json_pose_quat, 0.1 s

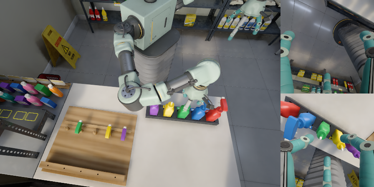R 497 -215 260, 6 1 -100, -80 -60 -5, 65, tips 0 -41 147, 35 20 147, -35 20 146. L 450 201 416, 0 0 -100, 0 -100 0, 142, tips 0 82 147, 71 -41 147, -71 -41 147. Base. Camera 526 -591 879, -34 34 -88, 72 69 -1
{"right": {"position": [0.497, -0.215, 0.260], "rotation": [0.018, -0.894, 0.447, -0.024], "gripper": 0.065, "thumb": [0.000, -0.041, 0.147], "index": [0.035, 0.020, 0.147], "middle": [-0.035, 0.020, 0.146]}, "left": {"position": [0.450, 0.201, 0.416], "rotation": [0.000, 1.000, 0.000, -0.001], "gripper": 0.142, "thumb": [0.000, 0.082, 0.147], "index": [0.071, -0.041, 0.147], "middle": [-0.071, -0.041, 0.147]}, "base": [0.000, 0.000, 0.000]}

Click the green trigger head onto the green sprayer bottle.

{"right": {"position": [0.442, -0.283, 0.250], "rotation": [0.014, -0.894, 0.448, -0.020], "gripper": 0.066, "thumb": [0.000, -0.042, 0.147], "index": [0.034, 0.020, 0.147], "middle": [-0.036, 0.020, 0.146]}, "left": {"position": [0.451, 0.200, 0.416]}}
